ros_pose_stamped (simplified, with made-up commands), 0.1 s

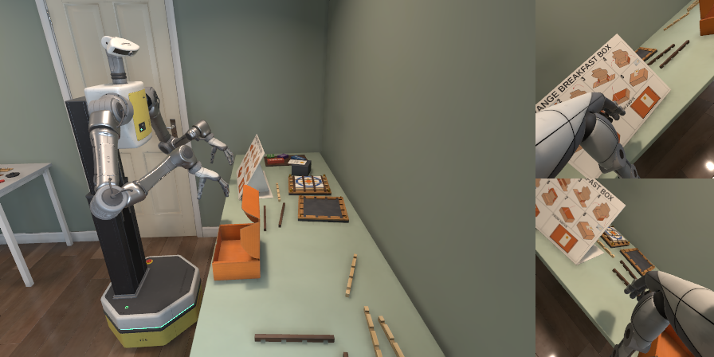R 456 -219 934, -1 0 -100, 97 23 -1, 104, tips 9 -10 133, 25 113 134, 7 113 136, -12 114 131. L 456 221 934, 0 0 -100, -98 22 0, 104, tips 9 10 133, 25 -113 135, 6 -112 136, -12 -113 131. Base. Camera 655 -1457 1524, 4 92 -39, 100 -6 -2
right_pose: {position: {x: 0.4556, y: -0.2194, z: 0.9340}, orientation: {x: -0.622, y: -0.783, z: 0.004, w: 0.002}}
right_gripper: {position: 0.1037}
right_thumb: {thumb_x: 0.0088, thumb_y: -0.0100, thumb_z: 0.1329}
right_index: {index_x: 0.0249, index_y: 0.1130, index_z: 0.1344}
right_middle: {middle_x: 0.0065, middle_y: 0.1127, middle_z: 0.1356}
right_ring: {ring_x: -0.0118, ring_y: 0.1136, ring_z: 0.1312}
left_pose: {position: {x: 0.4555, y: 0.2205, z: 0.9339}, orientation: {x: 0.624, y: -0.782, z: 0.000, w: 0.001}}
left_gripper: {position: 0.1037}
left_thumb: {thumb_x: 0.0088, thumb_y: 0.0100, thumb_z: 0.1331}
left_index: {index_x: 0.0249, index_y: -0.1128, index_z: 0.1346}
left_middle: {middle_x: 0.0061, middle_y: -0.1123, middle_z: 0.1355}
left_ring: {ring_x: -0.0115, ring_y: -0.1131, ring_z: 0.1312}
base: {forward: 0.0000, left: 0.0000, turn_left: 0.000}

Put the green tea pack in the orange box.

right_pose: {position: {x: 0.4548, y: -0.2197, z: 0.9342}, orientation: {x: -0.621, y: -0.783, z: 0.003, w: 0.003}}
right_thumb: {thumb_x: 0.0089, thumb_y: -0.0092, thumb_z: 0.1335}
right_index: {index_x: 0.0250, index_y: 0.1129, index_z: 0.1344}
right_middle: {middle_x: 0.0066, middle_y: 0.1125, middle_z: 0.1356}
right_ring: {ring_x: -0.0118, ring_y: 0.1135, ring_z: 0.1312}
left_pose: {position: {x: 0.4547, y: 0.2203, z: 0.9343}, orientation: {x: 0.624, y: -0.782, z: -0.001, w: 0.000}}
left_thumb: {thumb_x: 0.0087, thumb_y: 0.0097, thumb_z: 0.1331}
left_index: {index_x: 0.0249, index_y: -0.1127, index_z: 0.1346}
left_ring: {ring_x: -0.0115, ring_y: -0.1130, ring_z: 0.1312}
base: {forward: 0.0024, left: 0.0564, turn_left: -0.001}
